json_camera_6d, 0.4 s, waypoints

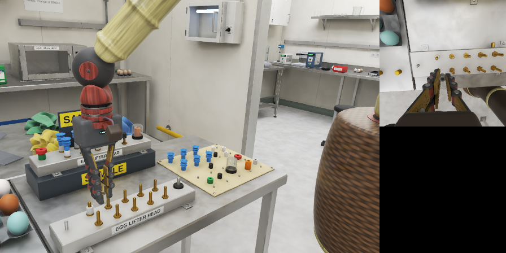R -199 147 670, -3 95 31, 76 -18 63, 13. Base. Camera 1319, 5 -95 -31
{"arm": {"position": [-0.199, 0.147, 0.670], "rotation": [-0.653, -0.256, 0.713, 0.757, -0.183, 0.628], "gripper": 0.013}, "base": [0.000, 0.000, 0.000]}

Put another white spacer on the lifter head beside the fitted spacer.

{"arm": {"position": [-0.208, 0.161, 0.664], "rotation": [-0.653, -0.256, 0.712, 0.756, -0.175, 0.631], "gripper": 0.000}, "base": [0.000, 0.000, 0.000]}
